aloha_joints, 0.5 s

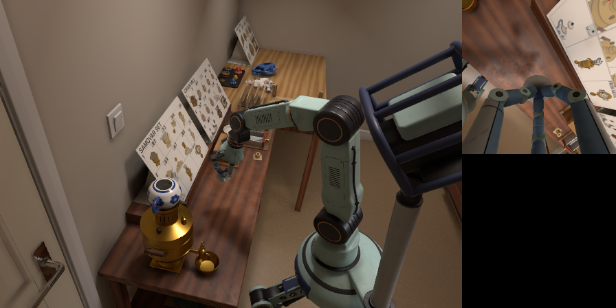R joints 51 -2 117 19 46 26, 286 -302 208, 21 -12 -97, 3 -99 13, 8, tips 0 -13 142, 11 6 142, -10 5 142. Torso joints 144. Base. Camera 474 652 1039, -17 -78 -61, -98 17 6
[0.885, -0.039, 2.050, 0.334, 0.799, 0.455, 0.06, 0.000, -0.013, 0.142, 0.011, 0.006, 0.142, -0.010, 0.005, 0.142, 0.144, 0.000, 0.000, 0.000]

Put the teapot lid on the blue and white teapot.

[0.732, -0.083, 1.779, 0.250, 1.087, 0.583, 0.08, 0.000, 0.005, 0.131, -0.015, -0.008, 0.121, 0.016, -0.007, 0.121, 0.144, 0.000, 0.000, 0.000]
